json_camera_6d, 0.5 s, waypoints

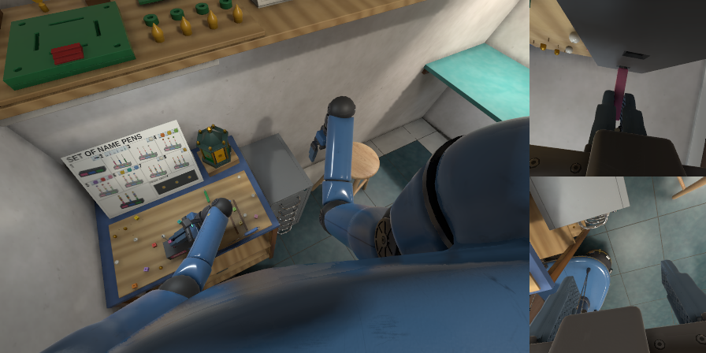R 227 -88 860, 0 50 87, 94 -31 18, 94. L -332 237 825, -81 56 17, 44 78 -45, 10. Base. Camera 927, 0 -50 -87
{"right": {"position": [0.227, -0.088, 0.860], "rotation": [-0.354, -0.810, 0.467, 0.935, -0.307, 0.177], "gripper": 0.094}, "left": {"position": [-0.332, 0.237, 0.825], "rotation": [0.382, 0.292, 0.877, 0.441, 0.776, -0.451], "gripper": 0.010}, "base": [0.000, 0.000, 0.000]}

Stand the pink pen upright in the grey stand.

{"right": {"position": [0.227, -0.088, 0.860], "rotation": [-0.354, -0.810, 0.467, 0.935, -0.307, 0.177], "gripper": 0.094}, "left": {"position": [-0.333, 0.241, 0.832], "rotation": [0.384, 0.291, 0.876, 0.440, 0.777, -0.450], "gripper": 0.007}, "base": [0.000, 0.000, 0.000]}
